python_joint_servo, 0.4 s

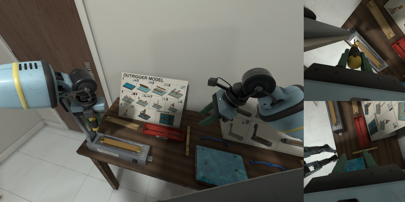R joints 42 59 -18 125 -95 92 -15, 390 -276 271, 22 41 -88, 88 -47 1, 50. L joints 114 29 -114 95 -86 78 69, 493 172 224, 7 14 -99, 10 -99 -14, 33. Torso joints 508. Base. Head -10 41. Camera 108 -16 641, 74 -14 -66, -18 -98 0
right.servo_j([0.731, 1.037, -0.316, 2.184, -1.662, 1.597, -0.263])
right.gripper.move(0.050)
left.servo_j([1.996, 0.501, -1.983, 1.650, -1.498, 1.367, 1.202])
left.gripper.move(0.033)
torso.move(0.508)
base.move(0.000, 0.000, 0.000)
head.move(-0.182, 0.715)

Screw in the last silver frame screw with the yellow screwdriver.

right.servo_j([0.731, 1.035, -0.320, 2.180, -1.665, 1.598, -0.264])
right.gripper.move(0.060)
left.servo_j([1.974, 0.514, -1.967, 1.640, -1.508, 1.376, 0.282])
left.gripper.move(0.000)
torso.move(0.509)
head.move(-0.183, 0.714)
